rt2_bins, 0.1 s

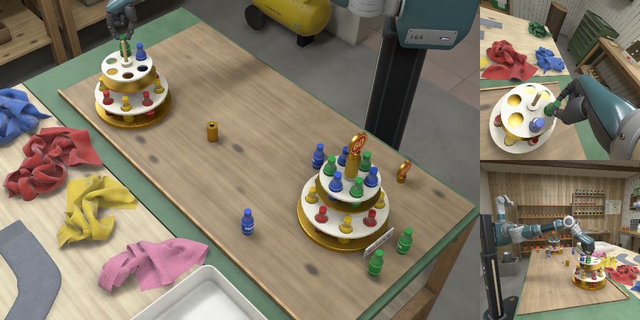R 157 -846 225, 19 0 -98, 14 -99 2, 4, tips 15 34 124, 15 62 125, 7 45 66, -10 42 58, -22 41 53. Base. Camera 1482 -382 1193, -67 -7 -74, -10 100 0

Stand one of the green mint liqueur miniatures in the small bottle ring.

0 128 128 127 128 128 128 255 128 128 128 128 128 128 128 128 128 128 128 128 128 128 128 128 128 128
